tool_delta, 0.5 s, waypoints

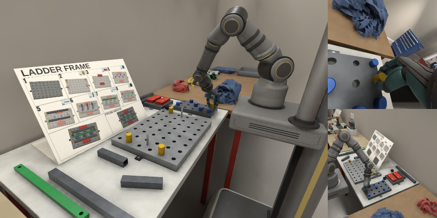R 297 360 981, 0 100 0, 97 0 25, 17, tips 13 24 104, 20 53 105, 5 54 105. Base. Camera 388, 1 37 93, 100 -3 0

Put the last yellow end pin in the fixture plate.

R486482441500500490485t501515495i499492498m500491497 B500500500
